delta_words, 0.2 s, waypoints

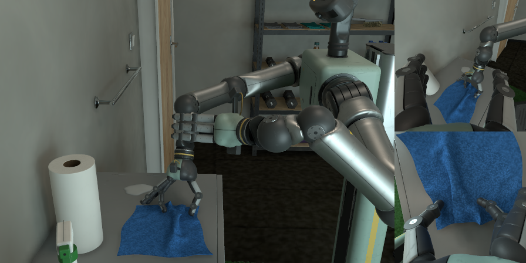R -59 647 1015, -11 86 -50, -98 0 21, 65, tips 0 -42 145, 23 103 129, 0 41 146, -23 103 129. L 9 355 923, -64 23 73, 76 27 59, 126, tips 0 76 145, 23 -74 147, 0 -74 147, -23 -74 147. Camera 1527, 0 37 93, 100 0 0

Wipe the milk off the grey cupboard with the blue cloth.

R down 10 away 1 tipaway 1 open 9t500498501i500501500m500504501r500500501 L left 1 down 1 near 1
